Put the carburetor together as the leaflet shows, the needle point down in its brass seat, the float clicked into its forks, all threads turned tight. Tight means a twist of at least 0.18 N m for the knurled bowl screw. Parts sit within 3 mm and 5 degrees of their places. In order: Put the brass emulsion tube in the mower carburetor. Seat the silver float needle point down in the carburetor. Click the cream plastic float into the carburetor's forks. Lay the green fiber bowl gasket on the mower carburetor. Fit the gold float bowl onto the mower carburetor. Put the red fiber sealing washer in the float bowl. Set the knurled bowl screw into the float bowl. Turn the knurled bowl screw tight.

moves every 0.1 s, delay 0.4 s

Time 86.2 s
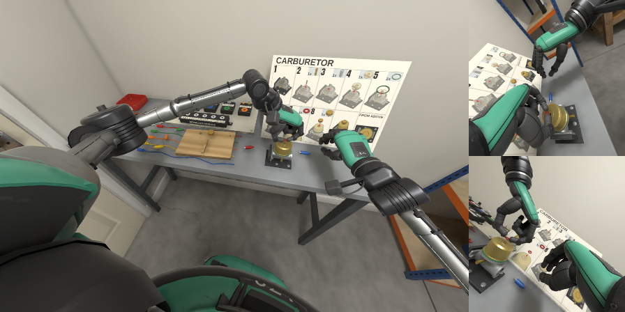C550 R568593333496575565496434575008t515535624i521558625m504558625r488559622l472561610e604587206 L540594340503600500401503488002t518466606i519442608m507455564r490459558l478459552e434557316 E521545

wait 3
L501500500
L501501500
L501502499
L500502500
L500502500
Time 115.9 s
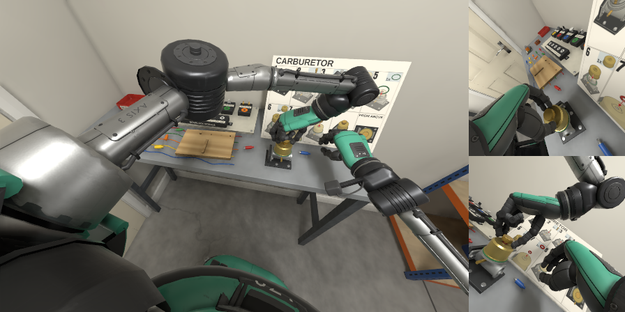C550 R568593333496575566496434575008t515535624i521558625m504558625r488559622l472561610e604587206 L540592340498600501596502472027t515475624i524432625m506432625r490460566l479461559e485530312 E521545

L501499500500535500500t500493498i499503498m500503498r500500499l500500499
L501499499500550500500t501488497i499505498m500506498r500500497l501500497e468479511
L500499499500557500500t501488497i499506498m500506497
L500498499500559500500t501488497i499507498m500507497r500500497l501499497
L500498499500559500500t501486496m500508497r500500497l501499498
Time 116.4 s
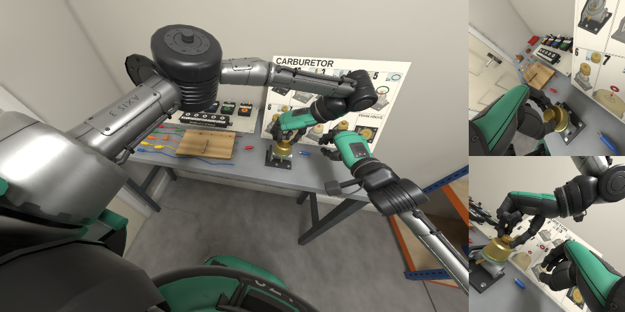C550 R568593334496575566496434575008t515535624i521558625m504558625r488559622l472561610e604587206 L540592340498600501587502450022t515473624i524437626m506435626r490460566l478461559e483527313 E521545

L500498499500558500500t501485496i499507498r500500497l500500498
L500498499500558500500i499508498m500508497r500500497l500500498e446497503
L500498499500558500500r500500497l500500498
L499498499500552499500e461503498
L499498499499546499500r500499497l500499498
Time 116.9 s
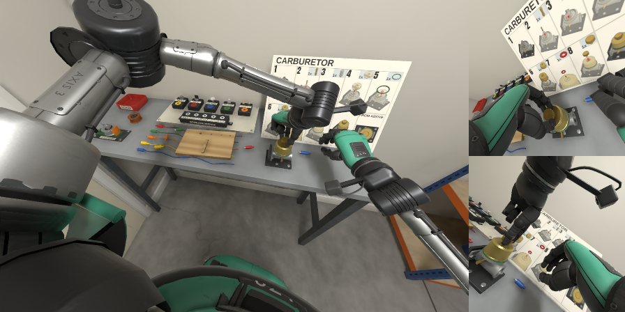C550 R568593333496575566496434575008t515535624i521558625m504558625r488559622l472561610e604587206 L540592340499600502498502400018t516470624i524438625m506436625r490460562l479460555e461518319 E521545

L500498500499542500500
L500498500500538499500
L500498500500535499500t500485495r499499499l500499499
L500499500500535500500e497526503
L500499500500538500500e502542504
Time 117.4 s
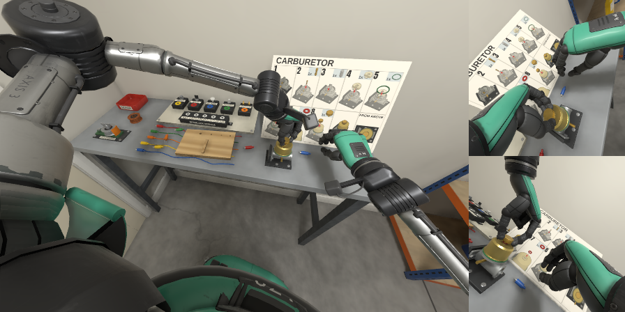C550 R568593333496575566496434575008t515535624i521558625m504558625r488559622l472561610e604587206 L540592339500600501417501444018t516470624i524438625m506436625r490459557l479460552e438519319 E521545

L499499501500542500500r500498499e510549503
L498499501500545500500
L498500501500551500500
L499500501500557500500
L499500501500559501500
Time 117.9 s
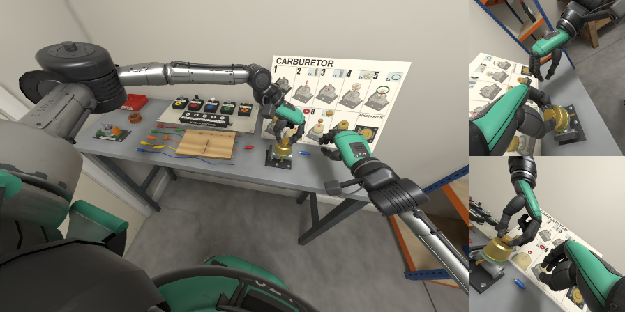C550 R568593333496575566496434575008t515535624i521558625m504558625r488559622l472561610e604587206 L540592339501600500400501509018t516470624i524438625m506437625r490458556l478458551e435531320 E521545

L499500500500554501500e565492493
L499499500500533500500
hold
hold
hold
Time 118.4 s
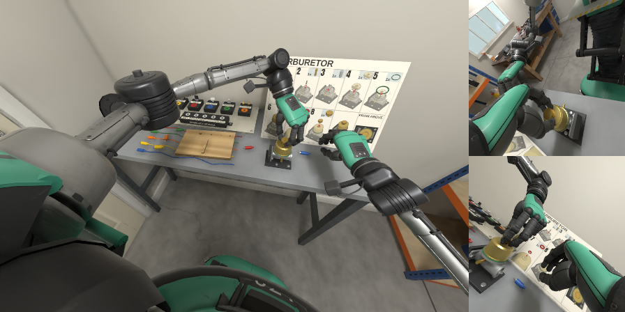C550 R568593333496575566496434575008t515535624i521558625m504558625r488559622l472561610e604587206 L539592340501600498453502588018t516470624i524438625m506436625r490457556l478458551e457542320 E521545

L499499500t500490497i499505498m500506498
L499499500501497501500t500497499i500502499m500502499
L499498500501490501500t500501500i500499500m500499500
L499499500500482500500t500501500i500498500m500499500
L499499500500465500500t501501500i500498500m500498500e457501506
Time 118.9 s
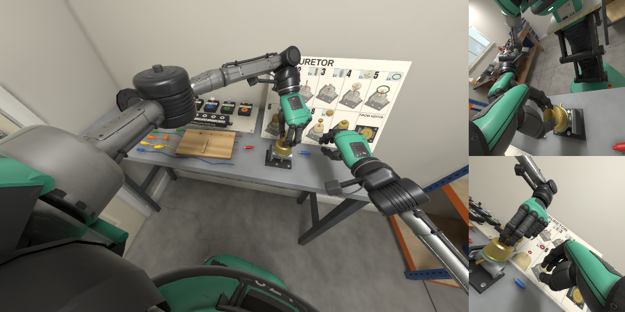C550 R568593333496575566496434575008t515535624i521558625m504558625r488559622l472561610e604587206 L539592340501600498470502595018t515470624i524438625m506436625r490457556l478458551e468540319 E521545

L499499500501450500500t501502500i500497500m500498500
L499499500501443499500t501503500i500496500m500497499e439493501
L500499499500443499500t500502500m500497499e447483497
L501498498500449498500m500498500
L502499498500457498500i500499500m500500501r500501501l500500501e476476496
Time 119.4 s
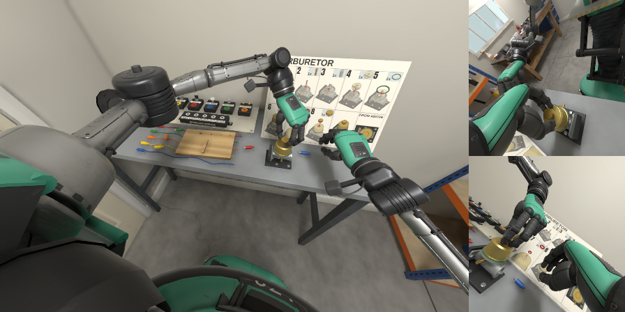C550 R568593333496575566496434575008t515535624i521558625m504558625r488559622l472561610e604587206 L539591340500600499436501577023t515472624i525435625m507433626r490457556l478458551e457541321 E521545

L502499499500461499500t500501500i499499500m500501500r500502504l500501504
L501499499500462500500r500501503l500501503e498475498
L501499499500463500500r500502506l501502505e502476498
L501499499500464499500r500501504l500500503
L501499500500460499500r500500504l500500503
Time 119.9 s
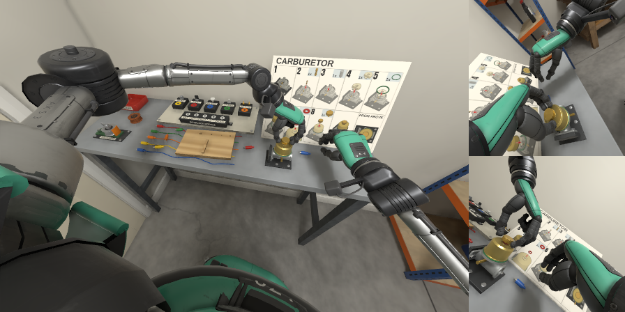C550 R568593333496575566496434575008t515535624i521558625m504558625r488559622l472561610e604587206 L540591340501600500400501502028t516474624i525432625m507430625r490457556l478458551e435532320 E521545

L501501500500454500500r500500502l500500502
L502500500500448500500r500500502e536497504
L502500500500444500500r500500502
L501500501500441500500r500500502l501500501e554499499
L501499501500440501500
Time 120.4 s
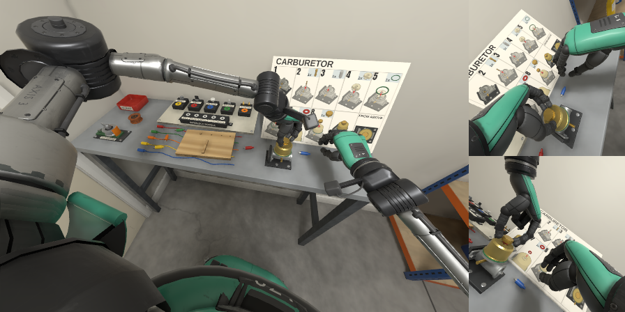C550 R568593334496575566496434575008t515535624i521558625m504558625r488559622l472561610e604587206 L540592339501600501428501431029t516475624i524431625m507431625r490459563l478460557e437523320 E521545

L500500500500440501500r500501501
L499502499499440501500l500501501e552516490
L499501499499440501500e549511486
L500501499499440501500e546506482
L500499499499447501500
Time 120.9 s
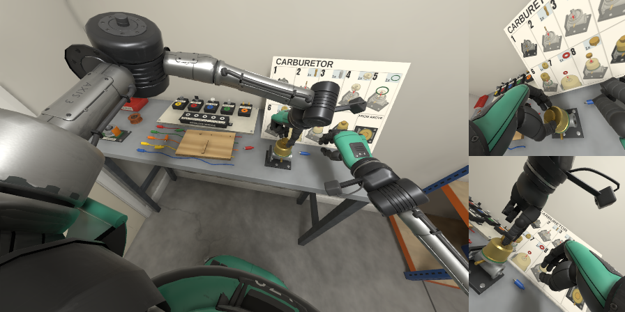C550 R568593334496575566496434575008t515535624i521558625m504558625r488559622l472561610e604587206 L540592340500600502524502403029t516475624i524431625m507431625r490459566l479460559e460523320 E521545

L499500499500470500500
L499501499500490500500
hold
hold
L500500500500502500500t499498500i500503500m500503500
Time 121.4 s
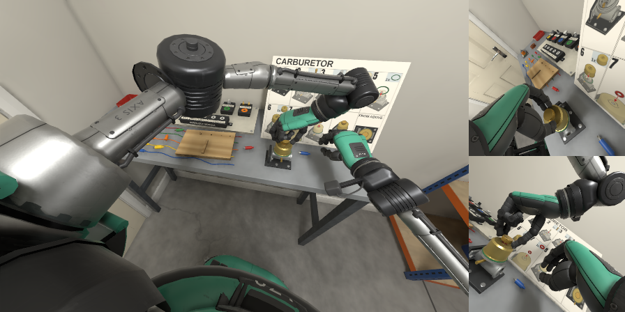C550 R568593334496575566496434575008t515535624i521558625m504558625r488559622l472561610e604587206 L540592340498600501593502465029t516475624i524431625m507431625r490460566l478461560e484529313 E521545

L500500500500503500500t499497500i500505500m500504500
L500500500500504500500m500504500
L500499500500505500500t500497500i500505500m500504500
L500499500500510500500i500505500m500504500e496490502
L500499500500518500500t500502500i500503500m500499500
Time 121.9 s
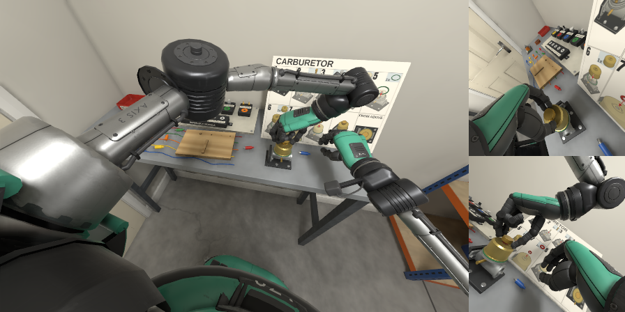C550 R568593334496575566496434575008t515535624i521558625m504558625r488559622l472561610e604587206 L540592340498600501596502472027t515474624i524432625m507433625r490460566l478461560e485530312 E521545

L501499499500535500500t501495499i499502499m500502499r500500499l500500499e478483508
L501499499500550500500t501488497i499505498m499505498r500500497l501500497
L500499499500557500500t501485496i499507497m499508497
L500499499500559500500t500486496i499508497r500500497l501499497
L500499499500559500500r500500497l501499497
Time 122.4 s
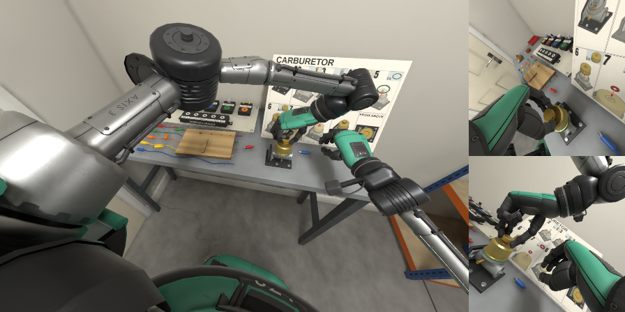C550 R568592333496575566496434575008t515535624i521558625m504558625r488559622l472561610e604587206 L540591340498600501587502451022t515473624i524437626m507435625r490460566l478461560e482526313 E521545

L500498499500559500500t500485496m500508497r500500497e447492506
L499498499500559500500r500500497l500500498e448493502
L499498499500557499500r500500497l500500498
L499498500500551499500
L499498500500546500500t499486496r500499498l500499498e473501498
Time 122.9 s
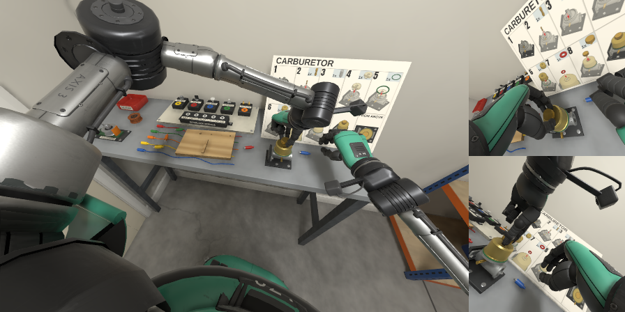C550 R568593333496575566496434575008t515535624i521558625m504558625r488559622l472561610e604587206 L540592340499600502498502400018t516470624i524438625m506436625r490460562l479460555e461519319 E521545

L499499500499542500500
L500498501499538499500
L499498501499535499500r499499499l500499499
L499499501500535499500e495528503
L500499501500538500500e501543504
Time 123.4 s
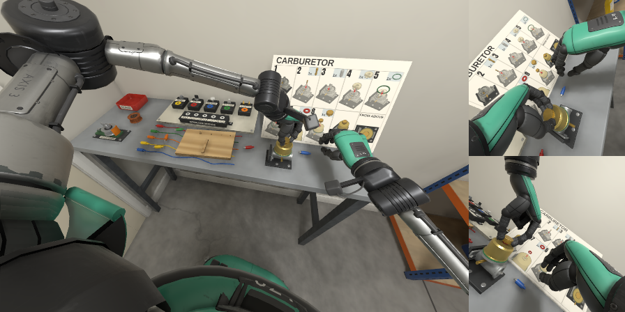C550 R568593333496575566496434575008t515535624i521558625m504558625r488559622l472561610e604586206 L540592339500600501417501445018t516470624i524438625m506436625r491460558l479460552e438518319 E521545

L499499502500541500500i499507498r500499499e512549504
L499500502499545500500
L499500502499551500500
L499500501500556500500
L499500501500559500500
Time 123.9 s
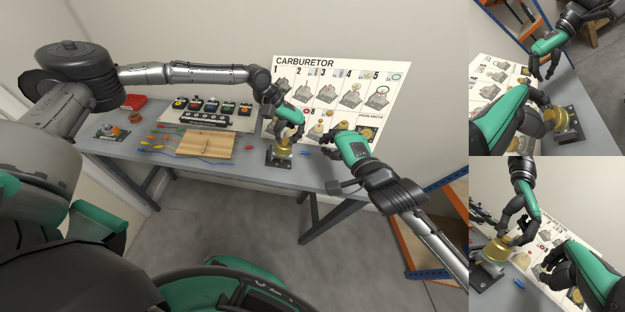C550 R568593333496575566496434575008t515535624i521558625m504558625r488559622l472561610e604587206 L540592339501600500400501502018t515470624i524438625m506436625r490459557l478458551e435530320 E521545

L499500500500554501500e565493493
L500500500500533501500
L500499500500512501500
hold
Lt498486495m500509496r500499499
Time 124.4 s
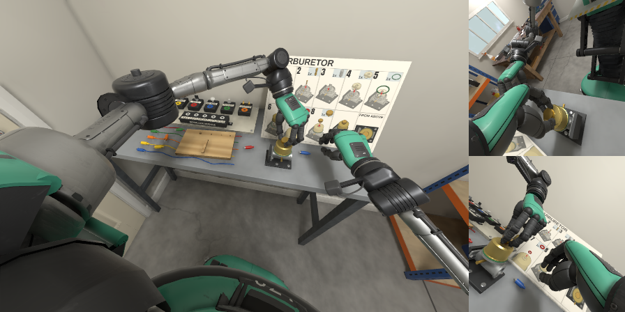C550 R568593333496575566496434575008t515535624i521558625m504558625r488559622l472561610e604587206 L539592340502600499444502583018t516469624i524438625m506436625r490458556l478458551e457542321 E521545

Lt498490497i499505499m500506498
L500499500500499501500t500497499i500501499m500502499r499500500
L499499500500496501500t501500500i500499500m500499500r500501500
L499499500500490500500t501501500i500499500m500499500
L500499499500481500500t500502500i500498500m500498500
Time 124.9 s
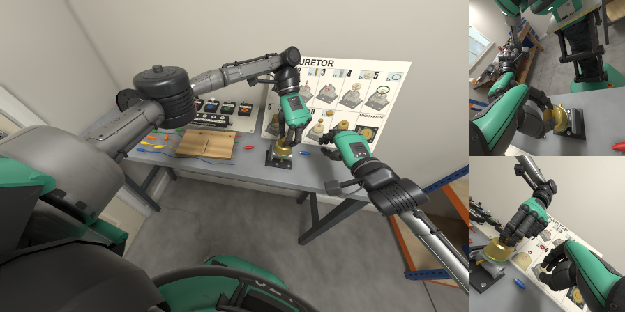C550 R568593333496575566496434575008t515535624i521558625m504558625r488559622l472561610e604587206 L539592340501600498470502595018t515470624i524438625m506436625r490458556l478458551e468540319 E521545

L500500500501464500500t500502500i500497500m500498500e455501506
L499500500501449500500t500503500i500496500m500497500
L499499499500443500500e441492501
L500498498500444499500i500499500e449481497
L501498498500450498500i500499500r500501502l500501501
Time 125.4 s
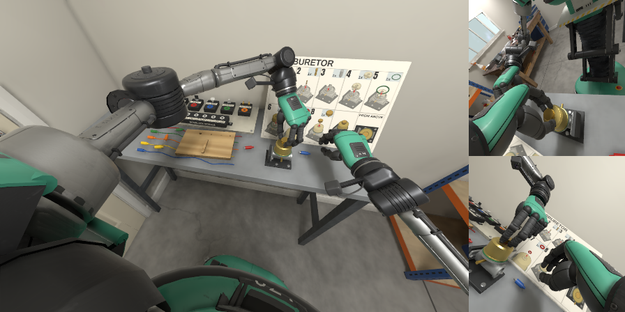C550 R568593333496575566496434575008t515535624i521558625m504558625r488559622l472561610e604587206 L539592340500600498456502590022t516472624i525436625m506434626r490458556l478458551e462541320 E521545

L501499498500457498500i499499500r500501503l501503503e477476496
L501500499500461499500r500501507l500502505
L501499500500463499500t500501500l500501503e499474498
L501499499500463500500i500499500l500500502
L501499499500463500500r500500502l501500502
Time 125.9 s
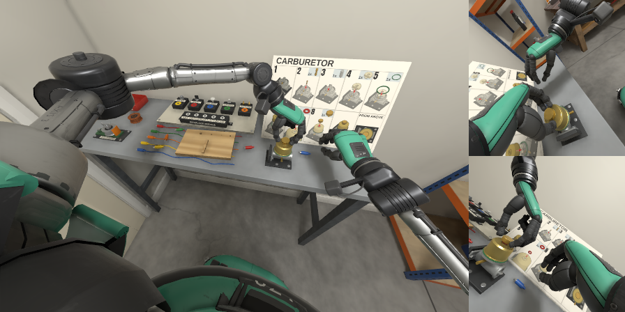C550 R568593333496575566496434575008t515535624i521558625m504558625r488559622l472561610e604587206 L540591340501600500400501508028t516475624i525432625m506431626r490459557l478459552e436535320 E521545

L501499500500459500500r500500502
L501500500500453500500r500500502e525495503
L502500500500448500500r500500502l500500502
L502499500500444500500e547498502
L501501500500441500500l500500502
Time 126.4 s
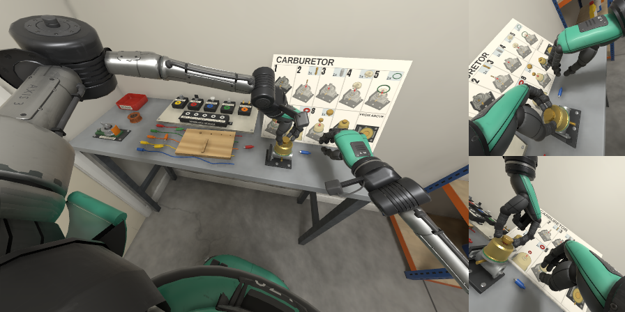C550 R568592333496575566496434575008t515535624i521558625m504558625r488559622l472561610e604586206 L540591339501600501414501448030t515475624i524431625m506431626r490460563l478461556e435523319 E521545

L501500501500440501500e555506496
L500500500500440501500
L499501500500440501500e552514489
L499502499499440501500e549511485
L499501499499440501500e546506482
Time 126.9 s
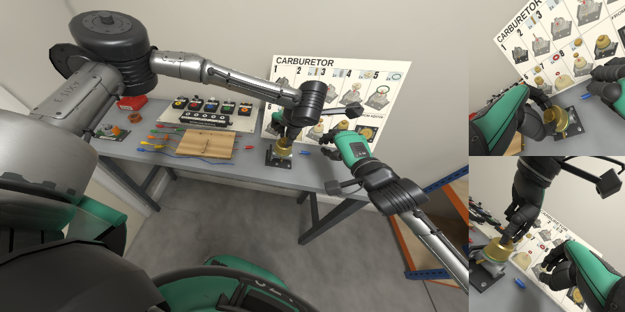C550 R568593333496575566496434575008t515535624i521558625m504558625r488559622l472561610e604587206 L540592340501600501504501400030t515475624i524431625m506431626r490460566l479461559e454523320 E521545

L500500499499449500500
L500500499499472500500
hold
hold
hold
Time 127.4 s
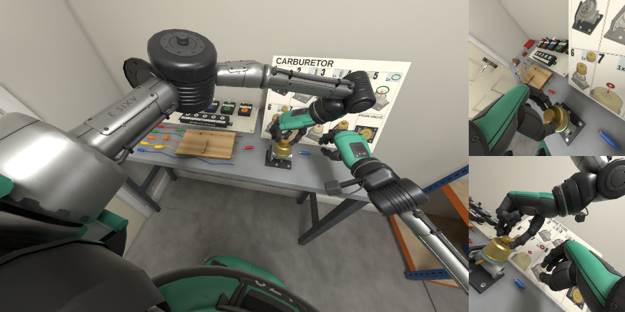C550 R568593333496575566496434575008t515535624i521558625m504558625r488559622l472561610e604586206 L540592340498600501591502458030t515475624i524431625m506431626r490460566l479461560e481528314 E521545

L500500500500501500500t500497500i500504500m501505499
L500500500500503500500t500496500
L500500500500504500500i500504500m500505500
L500499500501505500500t499497500i500504500m500504500
L500499500501510500500t499497500i500504500m500499500e497489501
